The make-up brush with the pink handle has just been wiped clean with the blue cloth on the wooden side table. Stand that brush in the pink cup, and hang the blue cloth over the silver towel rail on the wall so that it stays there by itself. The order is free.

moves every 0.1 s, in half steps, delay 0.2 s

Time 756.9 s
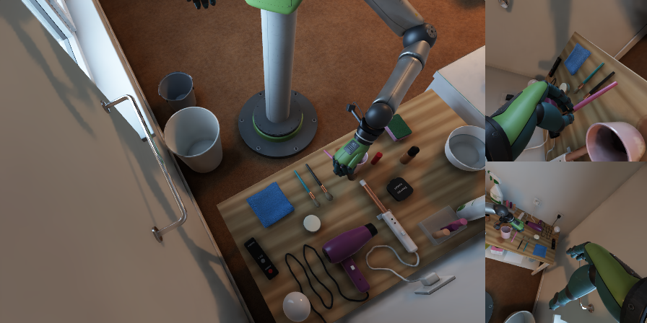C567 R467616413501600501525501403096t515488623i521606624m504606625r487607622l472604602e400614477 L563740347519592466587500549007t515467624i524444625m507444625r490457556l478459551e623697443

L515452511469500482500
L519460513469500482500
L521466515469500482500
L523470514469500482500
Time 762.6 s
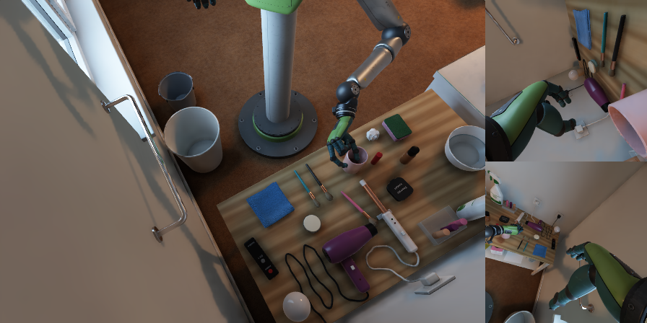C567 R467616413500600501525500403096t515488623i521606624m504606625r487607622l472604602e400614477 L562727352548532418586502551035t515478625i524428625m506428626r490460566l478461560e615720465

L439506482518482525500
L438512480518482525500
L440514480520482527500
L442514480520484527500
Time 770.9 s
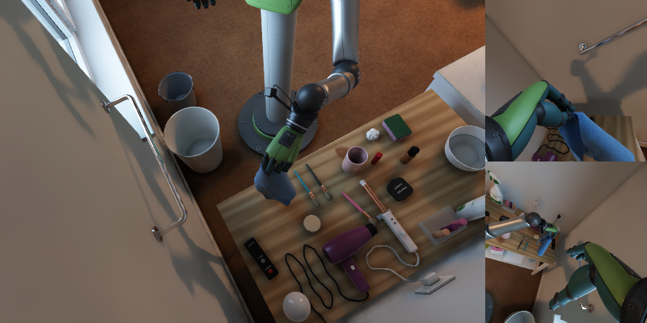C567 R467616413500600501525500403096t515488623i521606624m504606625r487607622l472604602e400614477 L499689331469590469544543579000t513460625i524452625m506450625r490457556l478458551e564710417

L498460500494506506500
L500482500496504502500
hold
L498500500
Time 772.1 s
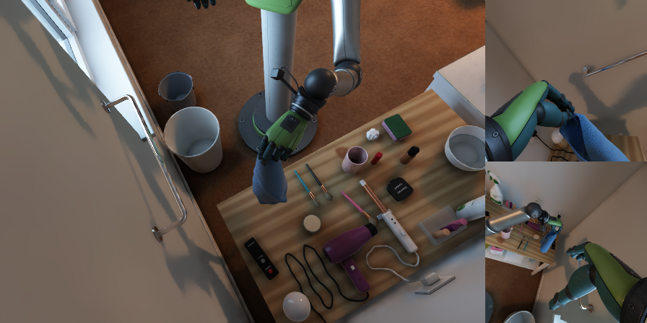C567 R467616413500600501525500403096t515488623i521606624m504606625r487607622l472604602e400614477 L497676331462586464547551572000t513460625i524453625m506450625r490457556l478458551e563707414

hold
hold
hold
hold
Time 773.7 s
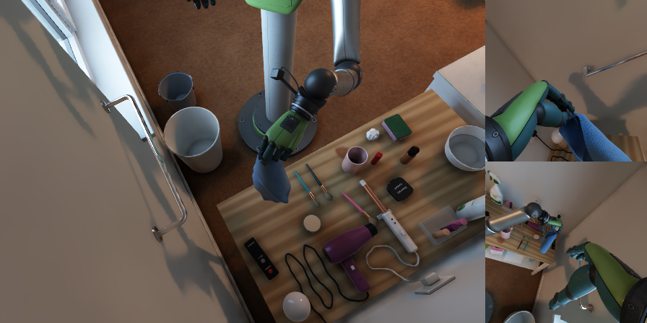C567 R467616413500600501525500403096t515488623i521606624m504606625r487607622l472604602e400614477 L497676331462586464547551572000t513460625i524453625m506450625r490457556l478458551e563707414

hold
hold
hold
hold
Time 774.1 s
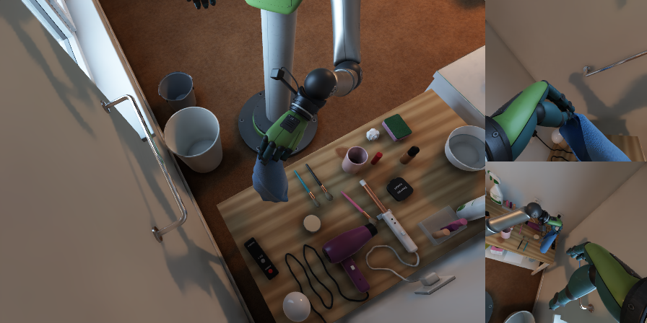C567 R467616413500600501525500403096t515488623i521606624m504606625r487607622l472604602e400614477 L497676331462586464547551572000t513460625i524453625m506450625r490457556l478458551e563707414

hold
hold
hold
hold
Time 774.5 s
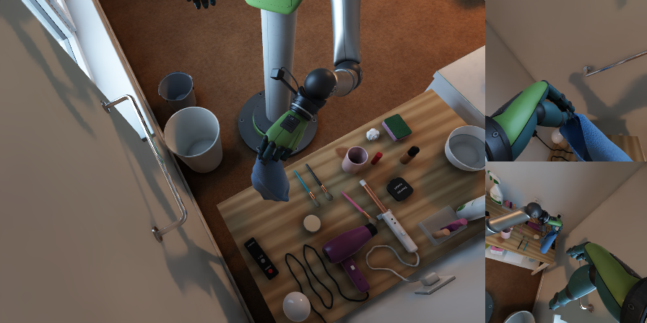C567 R467616413500600501525500403096t515488623i521606624m504606625r487607622l472604602e400614477 L497676331462586464547551572000t513460625i524453625m506450625r490457556l478458551e563707414

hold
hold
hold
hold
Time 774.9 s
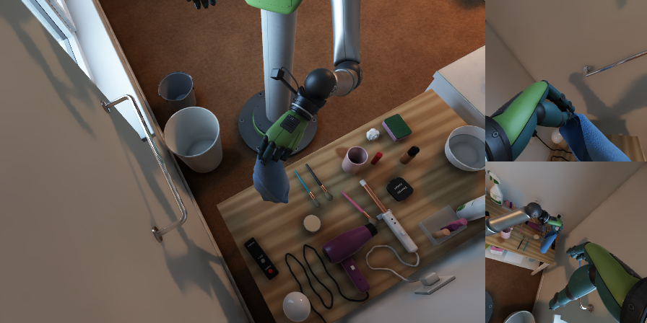C567 R467616413500600501525500403096t515488623i521606624m504606625r487607622l472604602e400614477 L497676331462586464547551572000t513460625i524453625m506450625r490457556l478458551e563707414

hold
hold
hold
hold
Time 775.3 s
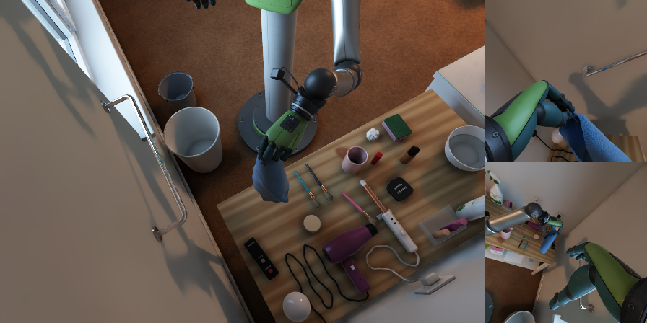C567 R467616413500600501525500403096t515488623i521606624m504606625r487607622l472604602e400614477 L497676331462586464547551572000t513460625i524453625m506450625r490457556l478458551e563707414

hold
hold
L492488503498500502500
L482474505496502502500
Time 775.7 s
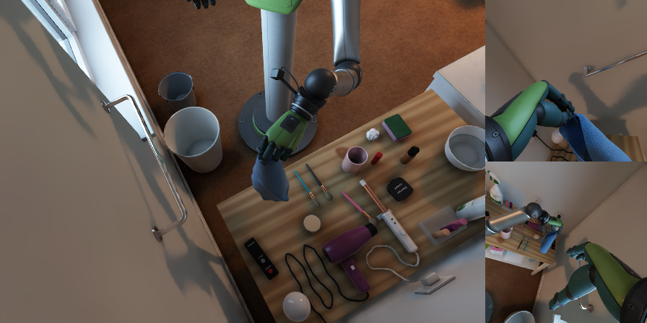C567 R467616413500600501525500403096t515488623i521606624m504606625r487607622l472604602e400614477 L497676331462586464547551572000t513460625i524453625m506450625r490457556l478458551e563707414

L467450508494506504500
L455430511490508507500
L445420514488510507500
L443414514489510509500
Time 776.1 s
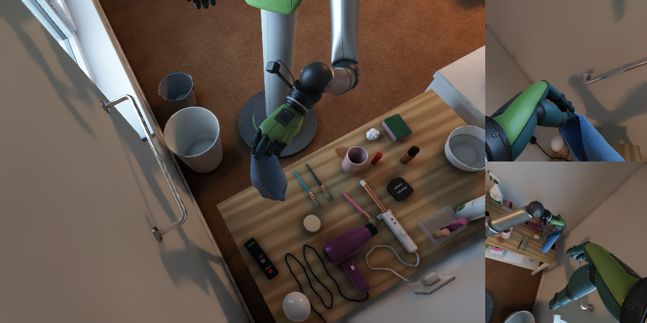C567 R467616413500600501525501403096t515488623i521606624m504606625r487607622l472604602e400614477 L491666333458582462547556568000t513460625i524453625m506450625r490457556l478458551e559703411

L441412514489510509500
L441414516489508509500
L441414516489508509500
L443412514489510509500
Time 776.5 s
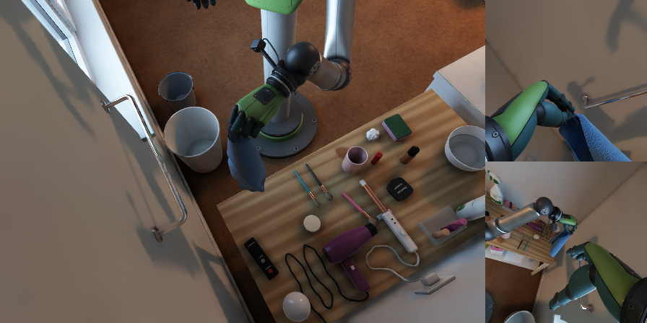C567 R467616413500600501525501403096t515488623i521606624m504606625r487607622l472604602e400614477 L477647336450576458548564560000t513460625i524453625m506450625r490457556l478458551e549693407

L443412514489510509500
L441414514489510509500e479438483
L441412514489510509500e495428480
L443414512489508509500e495426482
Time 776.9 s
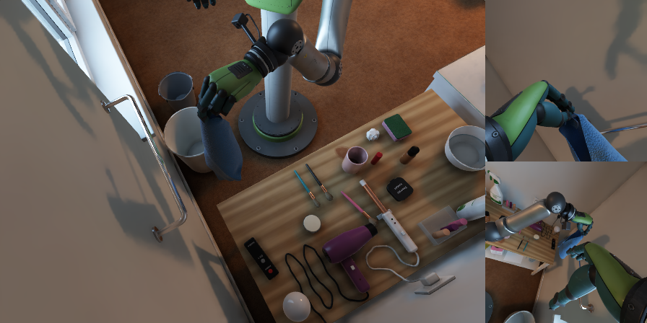C567 R467616413500600501525500403096t515488623i521606624m504606625r487607622l472604602e400614477 L464627339443569456548572550000t513460625i524453625m506450625r490457556l478458551e541681403

L437418512489508509500e491424489
L433420513489510509500e485422493
L430426509489510509500e474426500
L422432505489510509500e455434509
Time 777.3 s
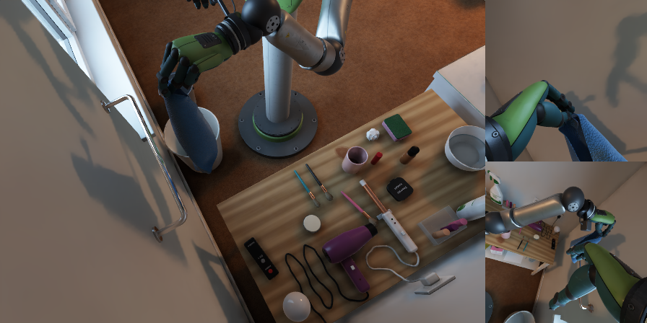C567 R467616413500600501525500403096t515488623i521606624m504606625r487607622l472604602e400614477 L450609342436562455547578541000t512460625i524453625m506450625r490457556l478458551e539663400

L414446500489508509500
L405460495489508509500i495512494
L401482489490506507500
L399506485492506507500e436444537
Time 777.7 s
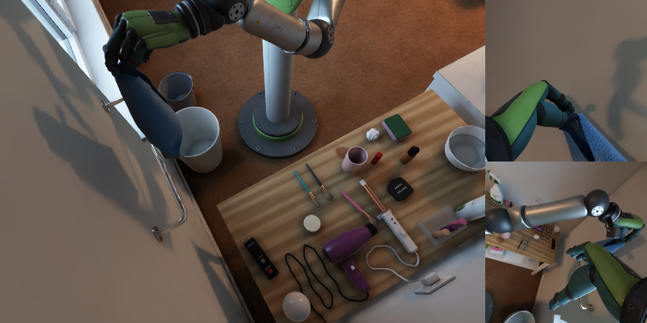C567 R467616413500600501525501403096t515488623i521606624m504606625r487607622l472604602e400614477 L431596342429554455545584531000t512460625i524453624m506450625r490457556l478458551e526649404

L419540486494504506500e465474520
L451570485494500506500e494516500
L475592490496500504500e513558485
L492600499498500504500e523582480
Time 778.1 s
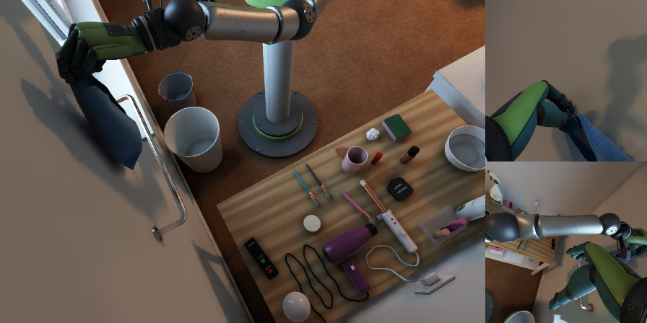C567 R467616413500600501525500403096t515488623i521606624m504606625r487607622l472604602e400614477 L413603339426549455542587526000t513460625i525454624m506450625r490457556l478458551e518644409

L500602502498500504500
L502600500498502504500
L500602500498502502500
L500598502498500502500
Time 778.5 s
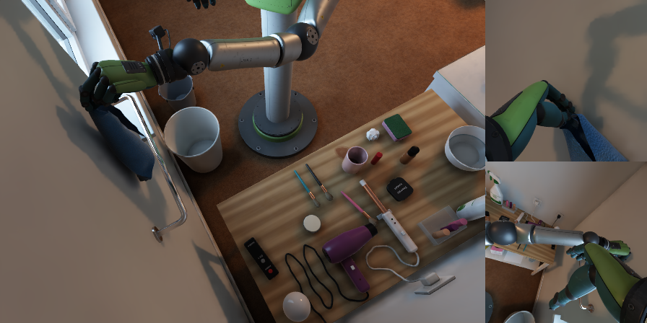C567 R467616413500600501525500403096t515488623i521606624m504606625r487607622l472604602e400615477 L412625338424546454540589524000t513460625i525454624m506450625r490457556l478458551e523662406

L500600502498500504500
L502600500498500504500
L508598503498500504500
L517592511498500504500
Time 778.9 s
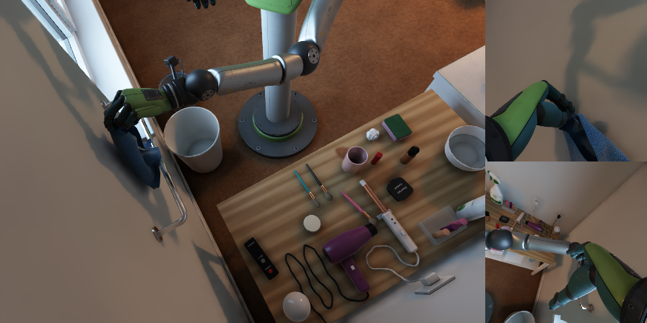C567 R467616413501600501525500403096t515488623i521606624m504606625r487607622l472604602e400615477 L412647338423544454538590523000t513460625i525454624m506450625r490457556l478458551e526678407

L538580521496498504500
L557566534496496506500
L575550541495494508500
L579538541495494508500
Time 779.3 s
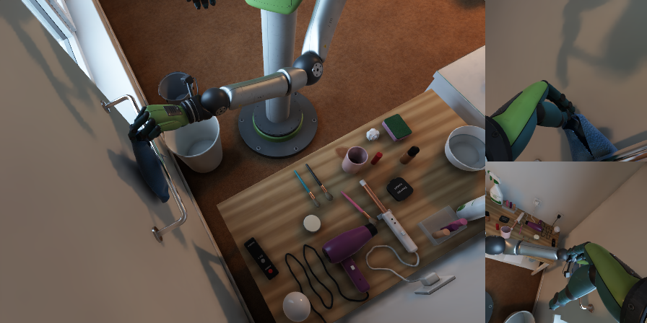C567 R467616413501600501525500403096t515488623i521606624m504606625r487607622l472604602e400615477 L420664343422540451534592521000t513460625i525454624m506450625r490457556l478458551e532698413

L571546537494494506500
L554558530496494506500
L533572520496494506500
L517576511496496504500
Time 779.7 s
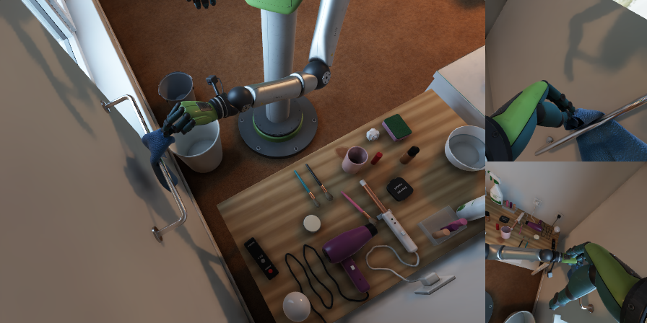C567 R467616413501600501525500403096t515488623i521606624m504606625r487607622l472604602e400615477 L436675351423534446528594519000t513460625i525454624m506450625r490457556l478458551e542718425

L508580505498498504500
L502582502498498504500
L500584500496496504500
L498580500496496502500
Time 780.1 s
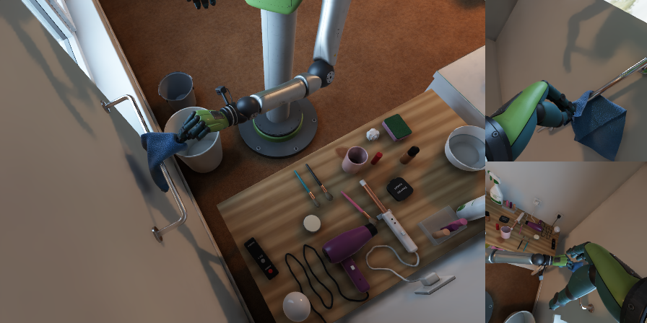C567 R467616413500600501525500403096t515488623i521606624m504606625r487607622l472604602e400615477 L438692352423530443524595518000t513460625i525454624m506450625r490457556l478458551e547724431

L500580500498496502500
L500578502498496502500
L500560500498498502500
L498540500
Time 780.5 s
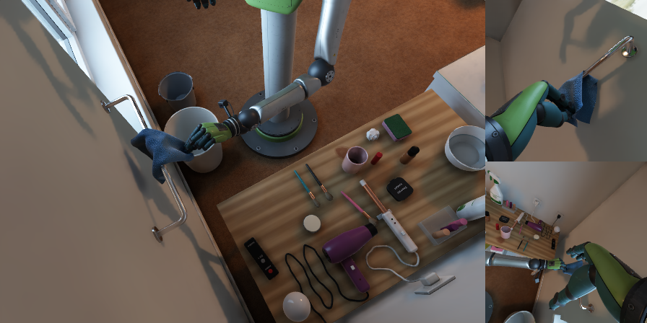C567 R467616413500600501525500403096t515488623i521606624m504606625r487607622l472604602e400614477 L438710352425527440521596516000t513460625i525454624m506450625r490457556l478458551e547727435

L500520500500500502500e502498498
Le502498498
L500500500
hold
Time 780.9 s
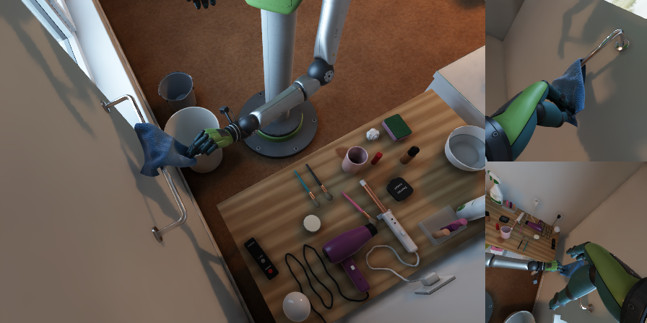C567 R467616413500600501525500403096t515488623i521606624m504606625r487607622l472604602e400614477 L438715352424526440520597516000t513460625i525454624m506450625r490457556l478458551e547727435

hold
hold
hold
hold
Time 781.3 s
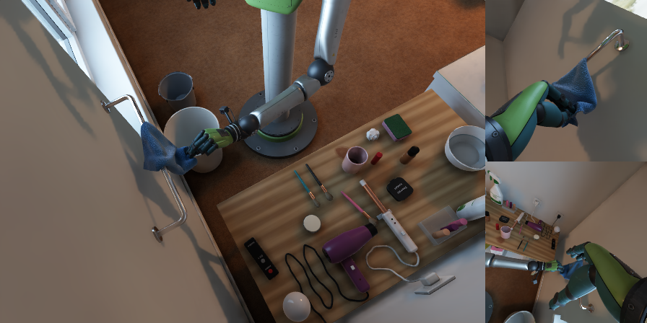C567 R467616413500600501525500403096t515488623i521606624m504606625r487607622l472604602e400614477 L438715352424526440520597516000t513460625i525454624m506450625r490457556l478458551e547727435

hold
hold
hold
hold
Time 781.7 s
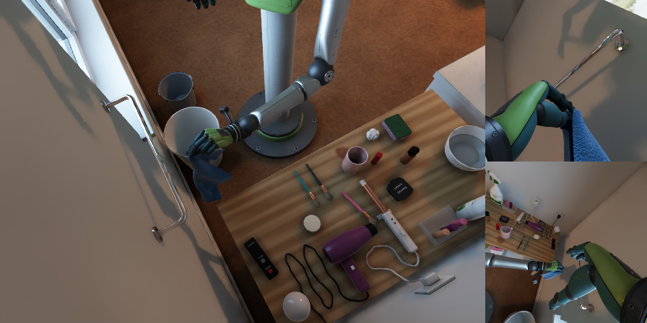C567 R467616413500600501525500403096t515488623i521606624m504606625r487607622l472604602e400614477 L438715353424526440520597516000t513460625i525454624m506450625r490457556l478458551e547727435

hold
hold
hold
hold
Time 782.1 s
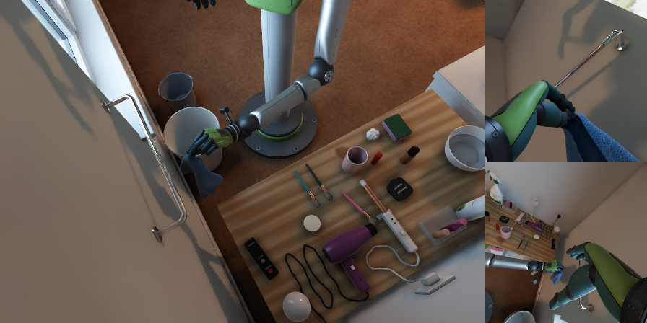C567 R467616413500600501525500403096t515488623i521606624m504606625r487607622l472604602e400614477 L438715353424526440520597516000t513460625i525454624m506450625r490457556l478458551e547727435

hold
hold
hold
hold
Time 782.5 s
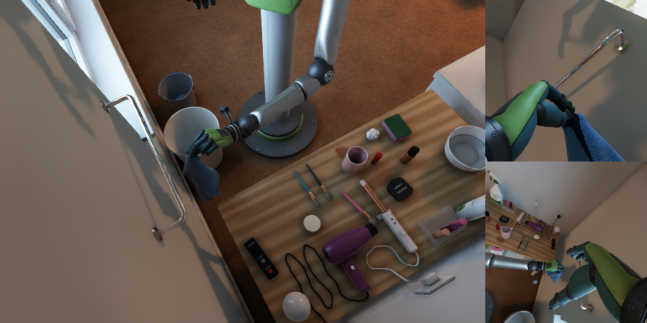C567 R467616413500600501525500403096t515488623i521606624m504606625r487607622l472604602e400614477 L438715353424526440520597516000t513460625i525454624m506450625r490457556l478458551e547727435

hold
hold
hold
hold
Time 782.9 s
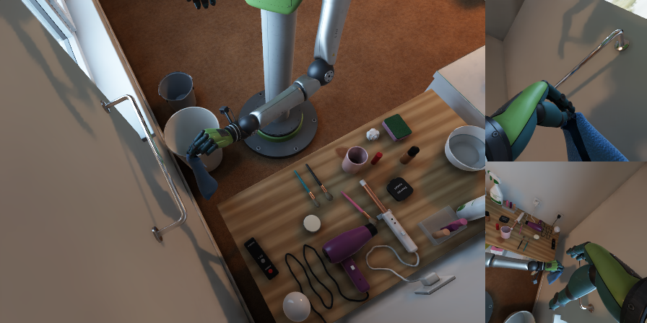C567 R467616413500600501525500403096t515488623i521606624m504606625r487607622l472604602e400614477 L438715353424526440520597516000t513460625i525454624m506450625r490457556l478458551e547727435

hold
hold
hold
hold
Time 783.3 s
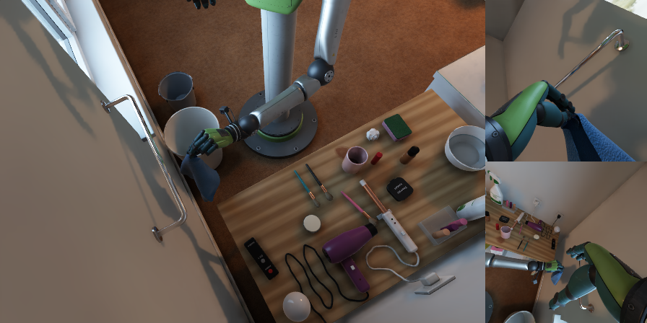C567 R467616413500600501525500403096t515488623i521606624m504606625r487607622l472604602e400614477 L438715353424526440520597516000t513460625i525454624m506450625r490457556l478458551e547727435

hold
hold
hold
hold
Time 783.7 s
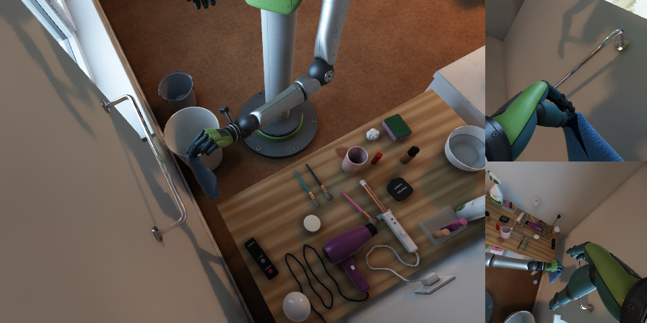C567 R467616413500600501525500403096t515488623i521606624m504606625r487607622l472604602e400614477 L438715353424526440520597516000t513460625i525454624m506450625r490457556l478458551e547727435

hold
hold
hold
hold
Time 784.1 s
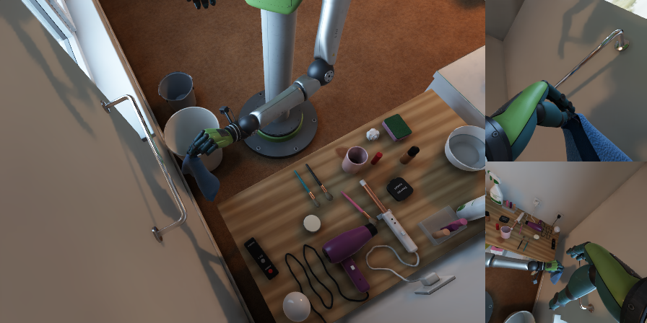C567 R467616413500600501525500403096t515488623i521606624m504606625r487607622l472604602e400614477 L438715353424526440520597516000t513460625i525454624m506450625r490457556l478458551e547727435

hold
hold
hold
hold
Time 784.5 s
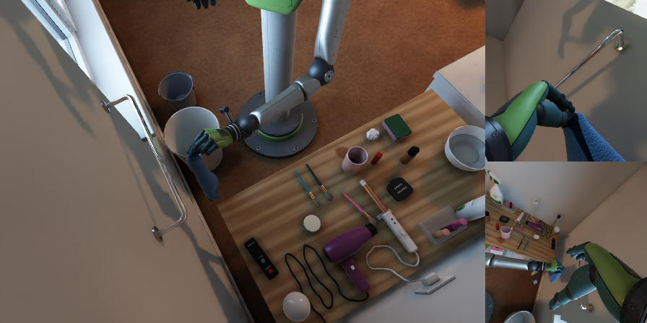C567 R467616413500600501525500403096t515488623i521606624m504606625r487607622l472604602e400614477 L438715353424526440520597516000t513460625i525454624m506450625r490457556l478458551e547727435

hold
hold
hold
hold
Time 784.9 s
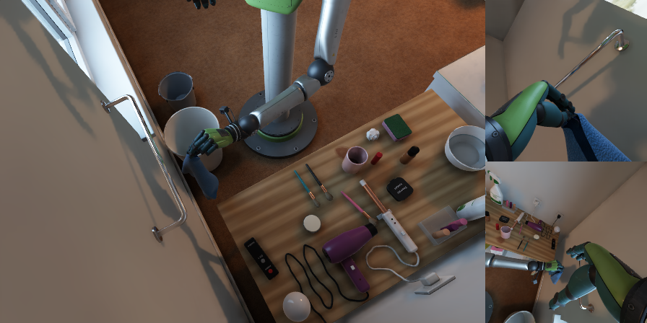C567 R467616413500600501525500403096t515488623i521606624m504606625r487607622l472604602e400614477 L438715353424526440520597516000t513460625i525454624m506450625r490457556l478458551e547727435

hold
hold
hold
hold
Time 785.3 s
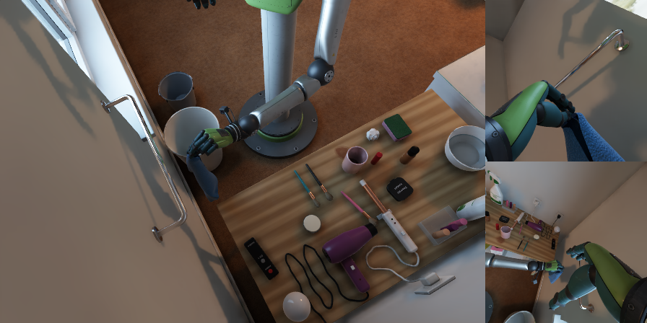C567 R467616413500600501525500403096t515488623i521606624m504606625r487607622l472604602e400614477 L438715353424526440520597516000t513460625i525454624m506450625r490457556l478458551e547727435

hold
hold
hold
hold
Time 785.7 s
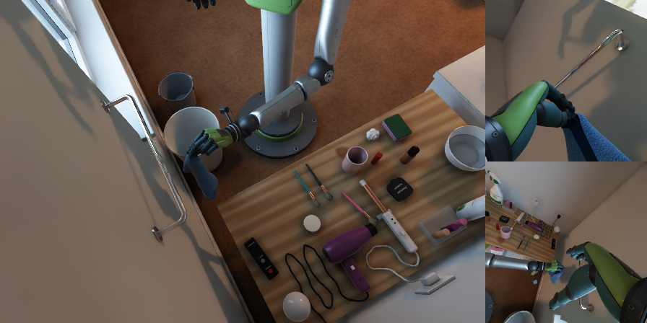C567 R467616413500600501525500403096t515488623i521606624m504606625r487607622l472604602e400614477 L438715353424526440520597516000t513460625i525454624m506450625r490457556l478458551e547727435

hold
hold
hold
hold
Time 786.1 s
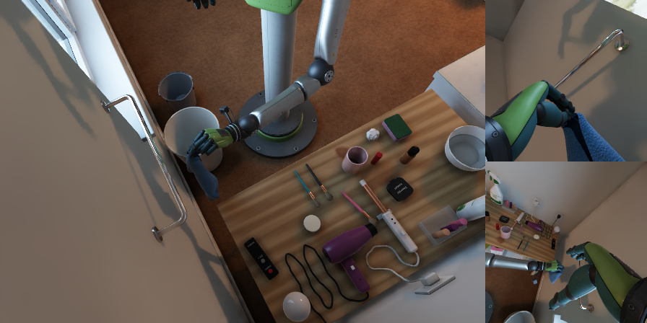C567 R467616413500600501525500403096t515488623i521606624m504606625r487607622l472604602e400614477 L438715353424526440520597516000t513460625i525454624m506450625r490457556l478458551e547727435

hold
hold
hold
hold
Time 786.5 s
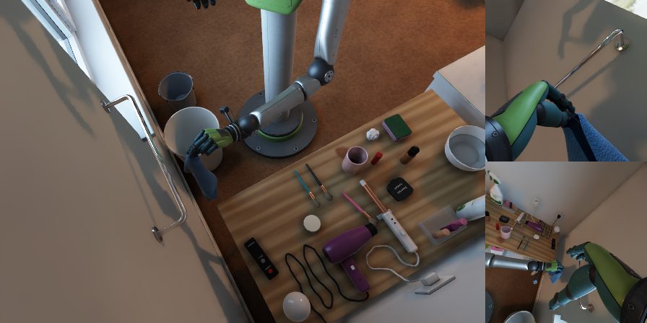C567 R467616413500600501525500403096t515488623i521606624m504606625r487607622l472604602e400614477 L438715353424526440520597516000t513460625i525454624m506450625r490457556l478458551e547727435

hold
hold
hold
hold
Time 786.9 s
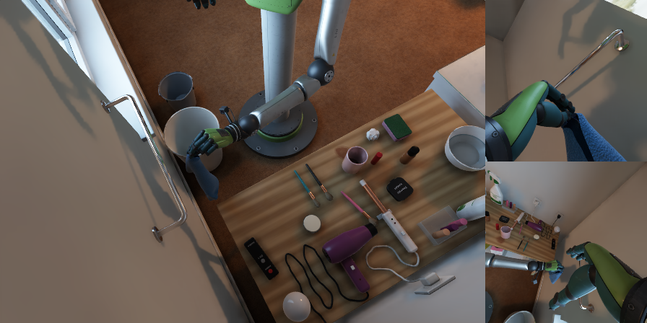C567 R467616413500600501525500403096t515488623i521606624m504606625r487607622l472604602e400614477 L438715353424526440520597516000t513460625i525454624m506450625r490457556l478458551e547727435

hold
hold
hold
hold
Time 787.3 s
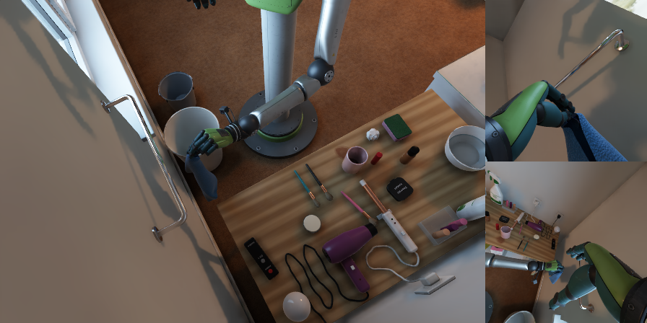C567 R467616413500600501525500403096t515488623i521606624m504606625r487607622l472604602e400614477 L438715353424526440520597516000t513460625i525454624m506450625r490457556l478458551e547727435

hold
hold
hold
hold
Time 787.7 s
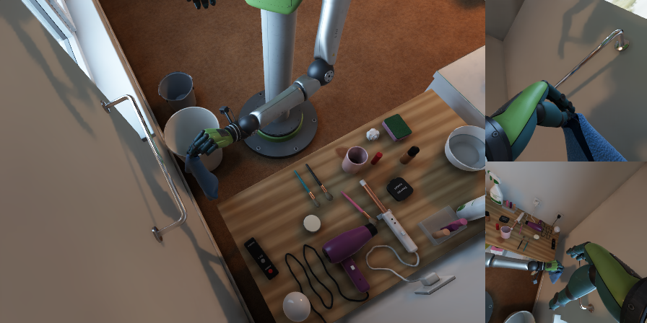C567 R467616413500600501525500403096t515488623i521606624m504606625r487607622l472604602e400614477 L438715353424526440520597516000t513460625i525454624m506450625r490457556l478458551e547727435

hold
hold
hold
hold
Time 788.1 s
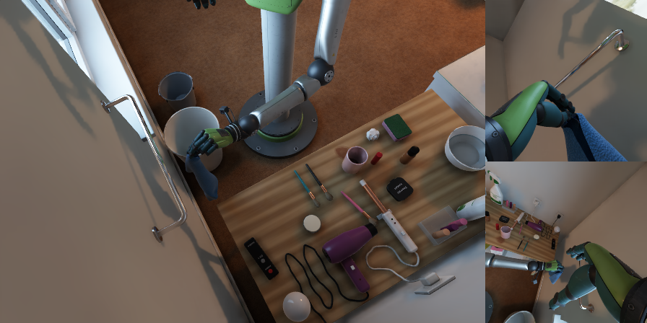C567 R467616413500600501525500403096t515488623i521606624m504606625r487607622l472604602e400614477 L438715353424526440520597516000t513460625i525454624m506450625r490457556l478458551e547727435

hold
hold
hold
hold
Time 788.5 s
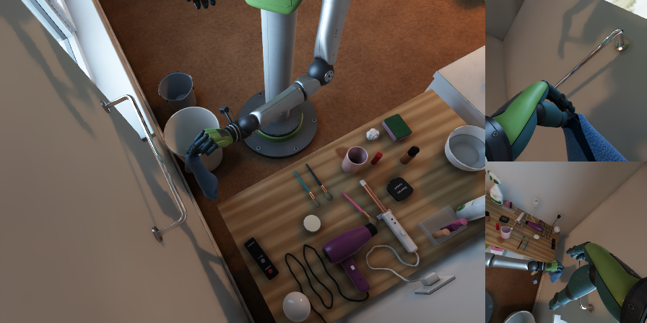C567 R467616413500600501525500403096t515488623i521606624m504606625r487607622l472604602e400614477 L438715353424526440520597516000t513460625i525454624m506450625r490457556l478458551e547727435

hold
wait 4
L504488504500500498500
L509470509502502498500
L515446517504504496500
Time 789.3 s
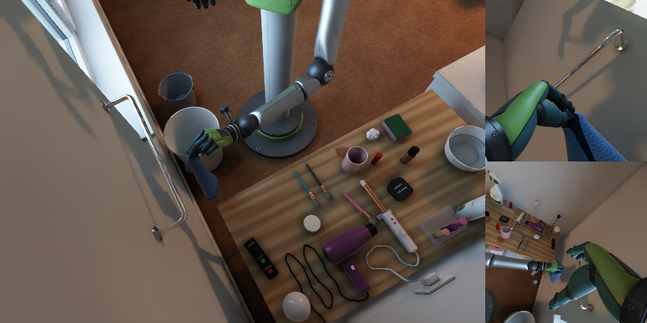C567 R467616413500600501525500403096t515488623i521606624m504606625r487607622l472604602e400614477 L438714353424526440521596516000t513460625i525454624m506450625r490457556l478458551e547727435

L522424523504506494500
L524408524506506494500
L522400523505506492500
L515396517504506494500
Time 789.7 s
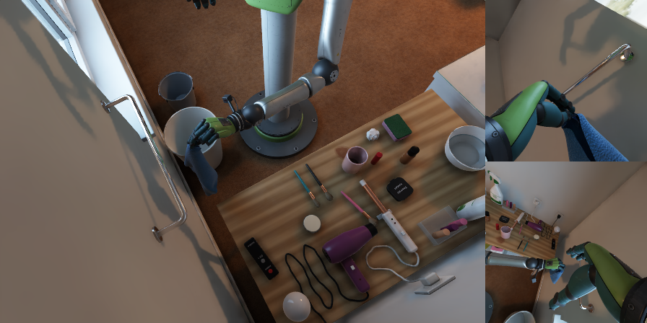C567 R467616413501600501525500403096t515488623i521606624m504606625r487607622l472604602e400615477 L442699357423531444525595519000t513460625i525454624m506450625r490457556l478458551e552728436

L509394509504504494500
L502394504504504494500
L498394500504504496500
L498394498502502496500
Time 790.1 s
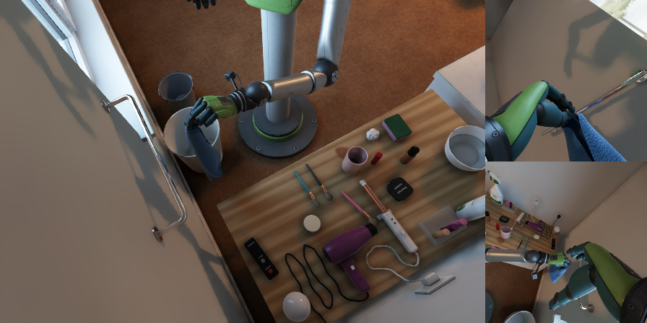C567 R467616413500600501525500403096t515488623i521606624m504606625r487607622l472604602e400615477 L444676360423537448531593521000t513460625i525454624m506450625r490457556l478458551e549724431

L496394498502502496500e486440441
L496394500504502496500e509420423
L500394496504502494500e511412427
L498396496504502494500e494418442
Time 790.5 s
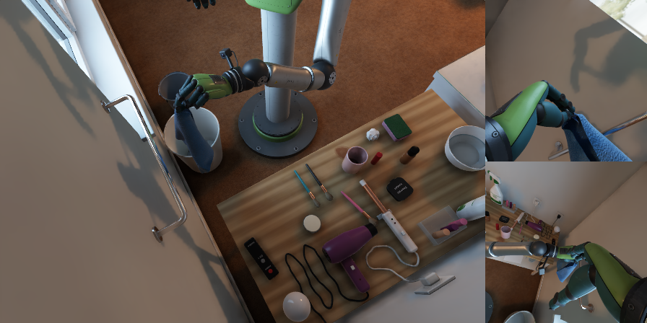C567 R467616413500600501525500403096t515488623i521606624m504606625r487607622l472604602e400614477 L444653360424541450534591522000t513460625i525454624m506450625r490457556l478458551e546711418

L496396498504502496500
L496396498502502496500
L494394494502502496500
L483396493502502496500e482398465
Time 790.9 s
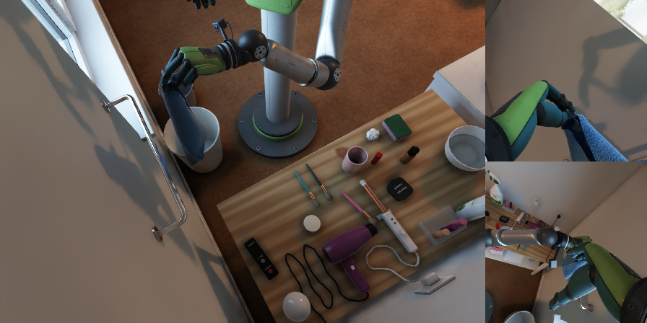C567 R467616413500600501525500403096t515488623i521606624m504606625r487607622l472604602e400614477 L443630359425545452538589524000t513460625i525454624m506450625r490457556l478458551e543693407

L475402488502502496500e488390469
L469414482504502496500e483396479
L460430479e479402489
L450448473500500498500e470418500
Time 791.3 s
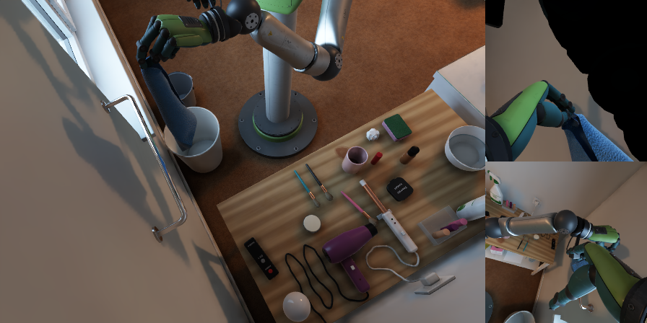C567 R467616413500600501525500403096t515488623i521606624m504606625r487607622l472604602e400614477 L438608357425549455542587525000t513460625i525454624m506450625r490457556l478458551e539670401

L444460468500500498500
L435474464
L431486463
L431492463
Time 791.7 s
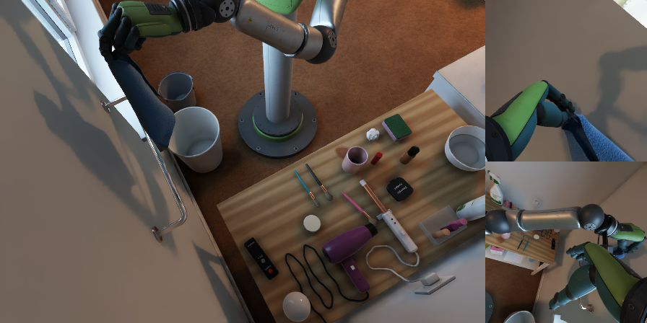C567 R467616413500600501525500403096t515488623i521606624m504606625r487607622l472604602e400614477 L426599350426550455543586526000t513460625i525454624m506450625r490457556l478458551e530653403

L434494467e442438534
L446496474e456440531
L465496480e468454526
L485498487e481476515
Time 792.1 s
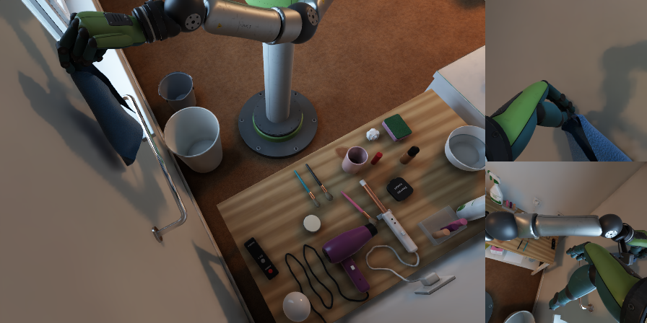C567 R467616413500600501525500403096t515488623i521606624m504606625r487607622l472604602e400614477 L413597343426551456543586526000t513460625i525454624m506450625r490457556l478458551e518640409

Le494492504
L500502498
hold
hold
